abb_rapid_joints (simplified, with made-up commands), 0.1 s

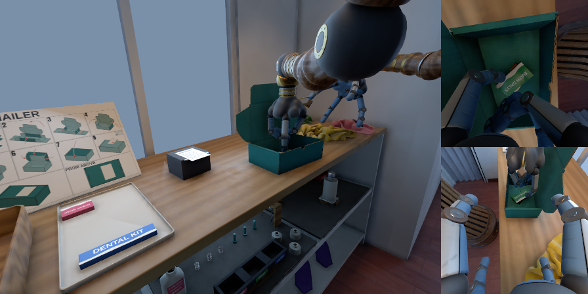R joints 63 18 -36 84 58 -115 33, 549 -364 172, 0 74 -67, 71 -47 -53, 195, tips 0 -110 178, 110 0 179, 0 109 179, -109 0 179. L joints -25 20 -14 76 5 -95 75, 584 -102 70, 1 0 -100, -80 -60 0, 0, tips 0 -34 116, 40 0 179, 0 7 145, -40 0 179. Torso joints 628. Base. Camera 86 498 305, 81 -50 -30, -54 -84 -6
T_ROB_R: MoveAbsJ [62.6,17.9,-35.9,84.1,57.7,-115.2,33.1], v10, fine, tool0;
T_ROB_R: g_MoveTo 195.4;
T_ROB_R: Set_thumb [0.0,-109.8,178.4];
T_ROB_R: Set_index [109.7,-0.2,178.6];
T_ROB_R: Set_middle [-0.1,109.1,178.8];
T_ROB_R: Set_ring [-109.3,0.3,178.8];
T_ROB_L: MoveAbsJ [-24.7,20.1,-13.5,76.4,4.5,-95.4,74.8], v10, fine, tool0;
T_ROB_L: g_MoveTo 0.0;
T_ROB_L: Set_thumb [0.0,-34.2,116.0];
T_ROB_L: Set_index [39.9,0.1,179.2];
T_ROB_L: Set_middle [-0.1,6.5,145.2];
T_ROB_L: Set_ring [-40.0,-0.2,179.2];
Set_torso [628.4];
Set_base [0.0,0.0,0.0];

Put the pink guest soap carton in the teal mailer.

T_ROB_R: MoveAbsJ [62.6,17.8,-36.0,84.1,57.6,-115.2,33.1], v10, fine, tool0;
T_ROB_R: Set_thumb [0.0,-109.7,178.4];
T_ROB_R: Set_index [109.7,-0.2,178.2];
T_ROB_R: Set_middle [-0.1,109.9,178.4];
T_ROB_R: Set_ring [-109.4,0.1,178.7];
T_ROB_L: MoveAbsJ [-22.4,18.3,-12.9,83.9,4.3,-101.6,72.0], v300, fine, tool0;
T_ROB_L: Set_thumb [0.0,-33.3,118.1];
T_ROB_L: Set_index [40.2,0.1,179.9];
T_ROB_L: Set_middle [-0.1,11.4,141.2];
T_ROB_L: Set_ring [-40.7,-0.2,180.0];
